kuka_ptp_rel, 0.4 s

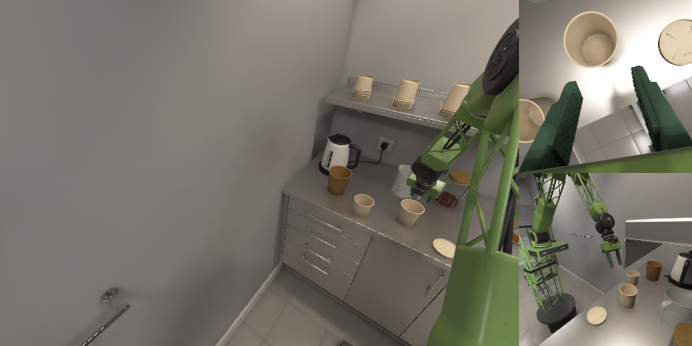R joints 4 42 106 -66 13 -94, 934 -113 217, 41 -23 -88, -47 -88 2, 50. Torso joints 852. Camera 20 227 878, 74 30 -60, 38 -93 0

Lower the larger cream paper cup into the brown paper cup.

PTP_REL {A1 0.55, A2 6.52, A3 -7.55, A4 -1.73, A5 2.04, A6 5.95}
